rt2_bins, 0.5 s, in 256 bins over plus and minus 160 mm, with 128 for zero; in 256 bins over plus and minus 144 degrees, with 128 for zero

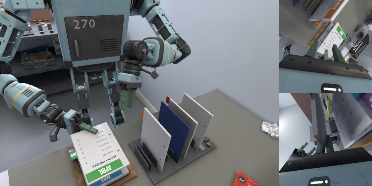R 451 -112 827, 72 70 -4, -5 -1 -100, 7. L 465 17 942, 41 -29 -87, 53 -70 48, 48. Base. Camera 930 -165 1385, -71 35 -61, 40 91 7

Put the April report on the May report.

0 127 129 119 128 128 128 255 125 222 158 146 120 119 195 128 128 128
